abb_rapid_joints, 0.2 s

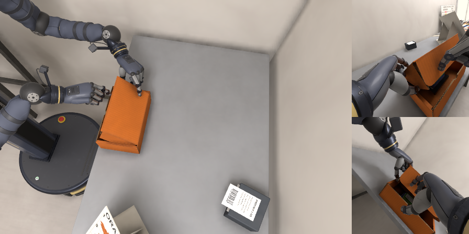R joints -2 8 -54 117 -31 -56 36, 398 78 927, 40 18 -90, 82 37 44, 45, tips 15 4 124, 16 85 126, 6 44 75, -9 41 66, -22 39 60. L joints 0 19 -3 101 68 -53 -26, 498 146 904, 12 -57 -82, -85 36 -37, 41, tips 18 -12 125, 14 -92 125, 6 -43 73, -10 -40 65, -21 -40 59. Torso joints 800. Base. Camera 739 -309 1732, -5 41 -91, 98 18 2
T_ROB_R: MoveAbsJ [-1.7,7.9,-54.0,116.9,-30.7,-55.6,36.5], vmax, fine, tool0;
T_ROB_R: g_MoveTo 45.2;
T_ROB_R: Set_thumb [14.8,4.2,124.0];
T_ROB_R: Set_index [15.6,85.3,125.8];
T_ROB_R: Set_middle [6.5,43.6,74.7];
T_ROB_R: Set_ring [-9.5,40.5,65.7];
T_ROB_R: Set_little [-21.5,39.0,59.8];
T_ROB_L: MoveAbsJ [-0.5,19.2,-2.8,100.9,68.0,-53.1,-25.8], vmax, fine, tool0;
T_ROB_L: g_MoveTo 40.9;
T_ROB_L: Set_thumb [17.8,-11.7,124.8];
T_ROB_L: Set_index [14.3,-91.9,125.1];
T_ROB_L: Set_middle [6.0,-43.4,72.7];
T_ROB_L: Set_ring [-9.5,-40.5,65.2];
T_ROB_L: Set_little [-20.9,-39.7,58.8];
Set_torso [799.7];
Set_base [0.0,0.0,0.0];

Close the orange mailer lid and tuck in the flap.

T_ROB_R: MoveAbsJ [-1.4,7.7,-53.8,116.2,-30.3,-55.6,36.4], vmax, fine, tool0;
T_ROB_R: g_MoveTo 49.0;
T_ROB_R: Set_thumb [14.7,4.1,124.0];
T_ROB_R: Set_index [14.6,94.3,124.8];
T_ROB_R: Set_little [-21.4,39.1,59.9];
T_ROB_L: MoveAbsJ [-0.4,19.2,-2.8,100.4,67.9,-53.2,-26.0], vmax, fine, tool0;
T_ROB_L: g_MoveTo 44.9;
T_ROB_L: Set_thumb [14.8,-6.9,124.7];
T_ROB_L: Set_index [14.6,-90.1,125.3];
T_ROB_L: Set_middle [6.0,-43.4,72.8];
T_ROB_L: Set_ring [-9.5,-40.5,64.4];
T_ROB_L: Set_little [-20.6,-39.7,58.8];
Set_base [0.1,0.0,0.0];
